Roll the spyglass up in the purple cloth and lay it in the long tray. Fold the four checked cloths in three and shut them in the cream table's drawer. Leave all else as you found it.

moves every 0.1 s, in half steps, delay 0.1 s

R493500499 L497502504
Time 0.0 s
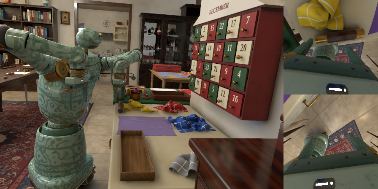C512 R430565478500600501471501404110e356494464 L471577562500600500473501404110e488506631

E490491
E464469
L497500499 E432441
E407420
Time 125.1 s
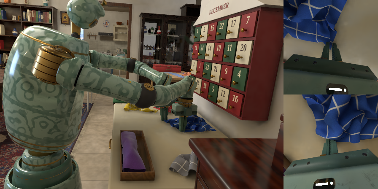C512 R554590479499600500596501527002e500537427 L537591516509599504407510464010e483521568

hold
L496504500500500500497
hold
hold
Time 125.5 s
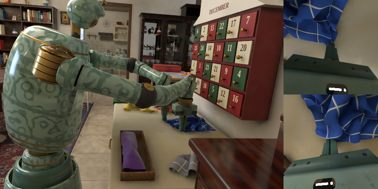C512 R554590479499600500596501527002e500537427 L537590516510599504407511464000e482521568

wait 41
L496498500500500502526
L494490499
L494480499500504500500
L492474499500508500500
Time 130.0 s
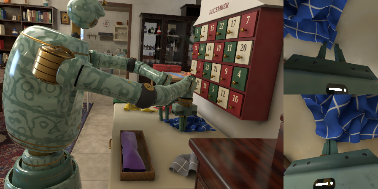C512 R554590479499600500596501527002e500537427 L537589516509600504407510464026e482520568

L492478497500516502500
L494484497500524504500
L494490497501530504500
L496492498501530504500
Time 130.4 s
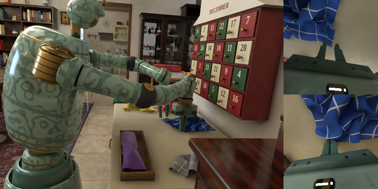C512 R554590479499600500596501527002e500537427 L536585515508600502403508477026e482518569

L494492497500530504500
L494492497500530504500
L494494497500528504500
L496496498500528504500
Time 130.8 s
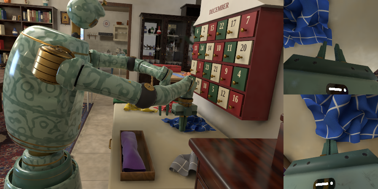C512 R554590479499600500596501527002e500537427 L535583515505600501400505499026e482519569

L496496498500528504500
L494496497500530504500
L494498497502530502500
L496498498502528502500
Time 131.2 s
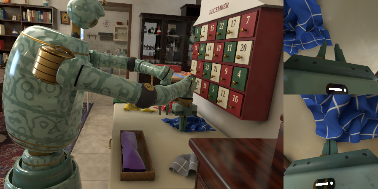C512 R554590479499600500596501527002e500537427 L535582515502600500402502520026e482520568

L498498498500528504500
L496500498500528504500
L496502498500530502500
L496502498500530500500
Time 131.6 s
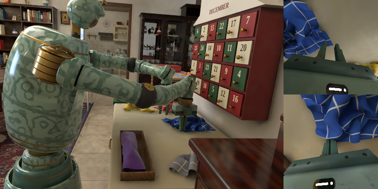C512 R554590479499600500596501527002e500537427 L535582514500600500408500540026e483521567

L498500498500530500500
L498500498500530500500
L498500498500528498500
L498500500500528498500
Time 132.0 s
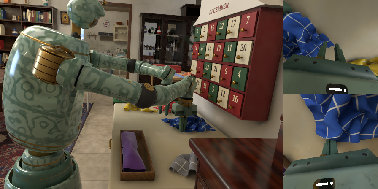C512 R554590479499600500596501527002e500537427 L535582514499600500420499560026e483522567

L498500500500530500500
L498502498500530500500
L496502498500528500500
L498502498500528500500e509510479
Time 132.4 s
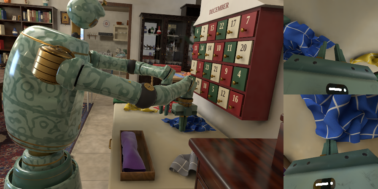C512 R554590479499600500596501527002e500537427 L535582514499600500432500574026e483523567

L498502498500530500500
L498502498500530498500
L498504500500528498500
L498502500500526500500
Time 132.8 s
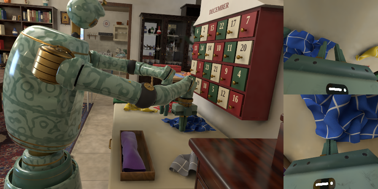C512 R554590479499600500596501527002e500537427 L535582513500600500452500588026e483524566

L498502500500518500500
L498502498500512500500
hold
L498500500500502500500
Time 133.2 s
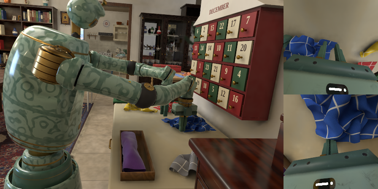C512 R554590479499600500596501527002e500537427 L535583513499600500463499593026e483525566

hold
hold
L498506498500500500508
L500514498500502498500
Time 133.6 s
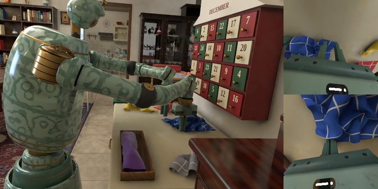C512 R554590479499600500596501527002e500537427 L535583513499600500464499593034e483525566

L502524496498506498500
L502528496498508498500
L500528498
L498520498500502500500
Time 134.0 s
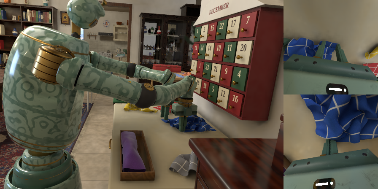C512 R554590479499600500596501527002e500537427 L536588513500600500468500595034e483529565

L498516500
L498512500
hold
hold
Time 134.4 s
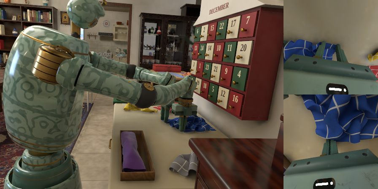C512 R554590479499600500596501527002e500537427 L536591513500600500468500595034e483531564

hold
L496504500500500500494
hold
L498504500500500500494
hold
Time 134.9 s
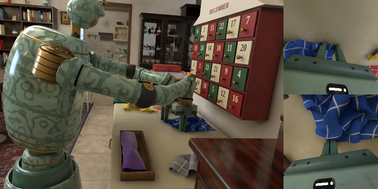C512 R554590479499600500596501527002e500537427 L536591513500600500468500595023e483531564

L498502500500500500494
hold
L496502500500500498494
hold
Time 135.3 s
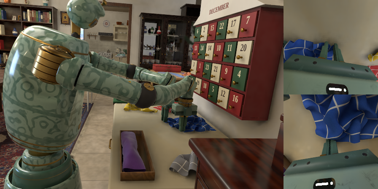C512 R554590479499600500596501527002e500537427 L536591513500600500468500595012e483531564

L498502500500500500496
L498502500
L496502500500500500497
hold
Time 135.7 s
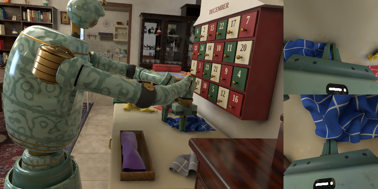C512 R554590479499600500596501527002e500537427 L536591513500600500468500595000e483531564

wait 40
L496500500
L494496499
L492488501
L492482501
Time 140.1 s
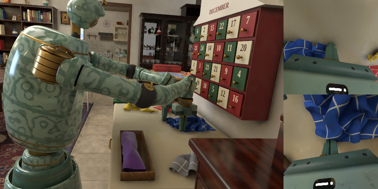C512 R554590479499600500596501527002e500537427 L536590512500600500468500595000e482530565

L492480499
L490480497
L492484499
L494490499
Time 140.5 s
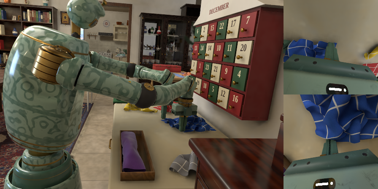C512 R554590479499600500596501527002e500537427 L535586512501600500468500595000e482528566

L496496500
hold
hold
L498498500500496500540
L498498500500490500540
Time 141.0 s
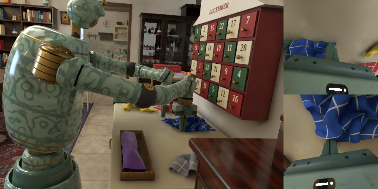C512 R554590479499600500596501527002e500537427 L534585512500600500468500595000e483527566

L500496502500482500540
L500494502500476500512
L500492502500472500500
L500492502500470500500
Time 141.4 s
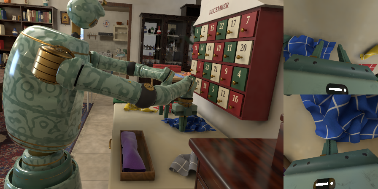C512 R554590479499600500596501527002e500537427 L535584513500600500455500589046e483526566

L502492502500470500500
L502494500500470500500
L500494500500470500500
L500494500500470500500
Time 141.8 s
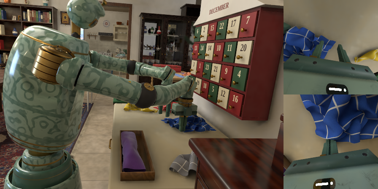C512 R554590479499600500596501527002e500537427 L536582513500600500436500577046e483523566

L500494502500470500500
L500496502500470500500
L500496502500470500500
L500496500500470500500
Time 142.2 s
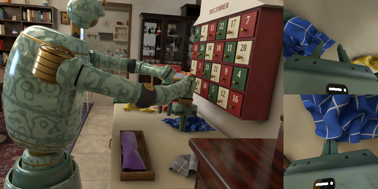C512 R554590479499600500596501527002e500537427 L536581513500600500423500563046e483522566

L498498500500470500500
L498500502500470500500
L500500502500470500500
L500500502500470500500
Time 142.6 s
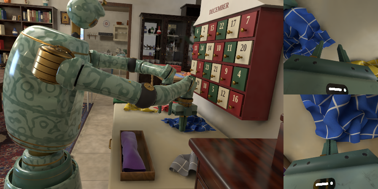C512 R554590479499600500596501527002e500537427 L537581514500600500409500542046e483520566

L500500500500470500500
L500500502500470500500
L500500500500470500500
L500500502500470500500
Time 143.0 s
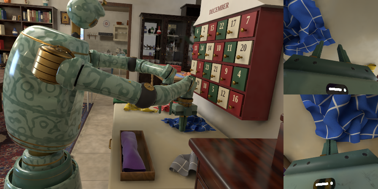C512 R554590479499600500596501527002e500537427 L537581514500600500403500524046e484519566

L500502502500472500500
L500502502500470500500
L498502500500470500500
L498502500500470500500
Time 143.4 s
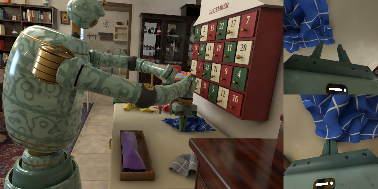C512 R554590479499600500596501527002e500537427 L538581515500600500400500499046e484518566

L498502500500470500500
L500502500500470500500
L498502500500470500500
L498502500500470500500
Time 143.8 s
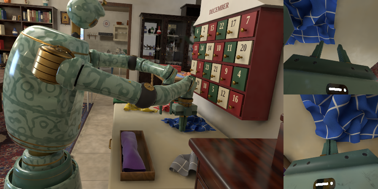C512 R554590479499600500596501527002e500537427 L538581515500600500403500477046e484516566

L498504500500472500500
L498508500500476500500
L496524500500486500500
L496538500
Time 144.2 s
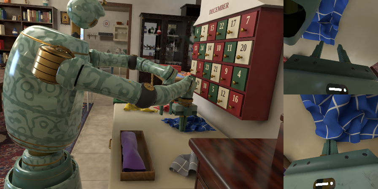C512 R554590479499600500596501527002e500537427 L538583515500600500409500459046e484517565

L496538500
L498528500
L496520500
L498514500
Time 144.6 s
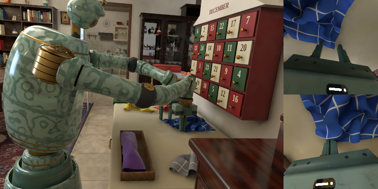C512 R554590479499600500596501527002e500537427 L538590515500600500409500459046e484521565

L498508500
Le509510479
hold
hold
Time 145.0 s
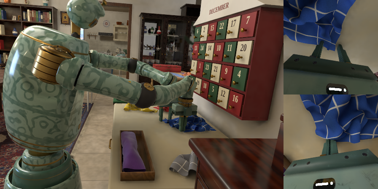C512 R554590479499600500596501527002e500537427 L538591515500600500409500459045e484520564

L496504501500500500494
hold
hold
L496504500500500502494
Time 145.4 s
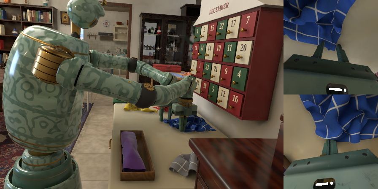C512 R554590479499600500596501527002e500537427 L538591515500600500409501459040e484520565

hold
L496504500498500502494
hold
L496504500500500500494
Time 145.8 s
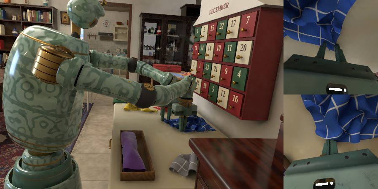C512 R554590479499600500596501527002e500537427 L538591515500600500409500459028e484521565

hold
L494504499500500500494
hold
L496504500500500502494
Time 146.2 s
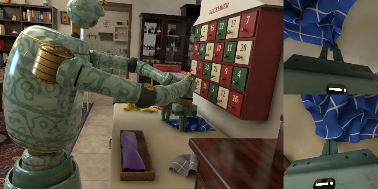C512 R554590479499600500596501527002e500537427 L538591515501600500409500458017e484520565

hold
L496504500500500500496
hold
L496504501500500500497
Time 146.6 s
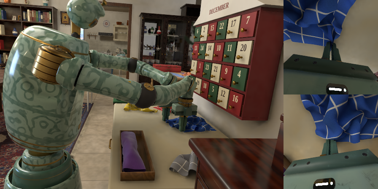C512 R554590479499600500596501527002e500537427 L538591515500600500409500458007e484521565

hold
hold
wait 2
R489498495500502500490 L496502501500502500500
R489494495 L498498502500504500500
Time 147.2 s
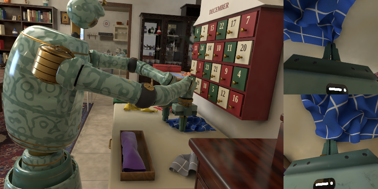C512 R554590479499600500597501526002e500537427 L538591515500600500409500459004e484521565

R487482494500504500500 L498488504500508500500
R485470494502506498500 L496476503502510500500
R483460492502506498500 L495468505502510500500
R483456492500506498500 L495464507500510502500
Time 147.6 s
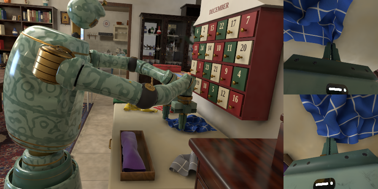C512 R553585478500600500597500523002e501536424 L538586516500600500406500465004e484518566

R483450492500506500500 L495460509500510502500
R479444491500506500500 L495454511500512500500
R477436489500506500500 L493448511500512500500
R477430489500506500500 L490440513500512500500
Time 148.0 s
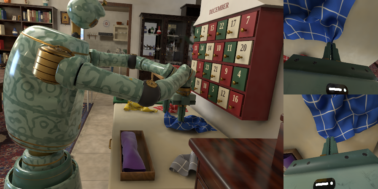C512 R550574477501600500598499519002e503531420 L538577518500600500404500472004e483513568

R477422489500506500500 L488434517500512500500
R475418487500506500500 L486430516500512500500
R473414487502506500500 L486426514502512500500
R475414489502506502500 L486426512502512500500
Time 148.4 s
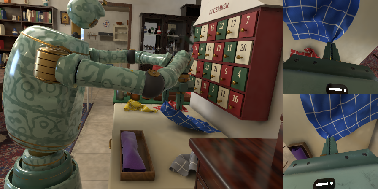C512 R546557475501600500599499515002e505521414 L536562521500600500402500481004e480506572

R477418489 L487428510500510500500
R477418491500504500500 L487428510500506502500
R477420491 L487428508500504502500
R479422491 L485430504
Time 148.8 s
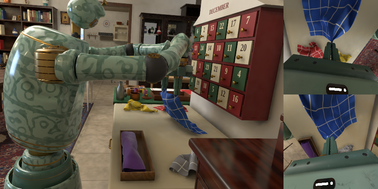C512 R542541473501600500599499512002e505507411 L534547523499600500401499486004e478497573

R479422491 L485430504500502500500
R477424491500502500500 L483428506
R477424491 L483426504502502500500
R477424491 L483426504
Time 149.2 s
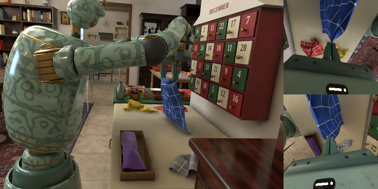C512 R538524471500600500599500511002e503494410 L531531525500600500401500487004e475488573

R479426493e483446522 L484428502500502500500
R481432494e481446522 L484434502
R484446496500502500500 L486448500500502500500
R486466496 L490468499
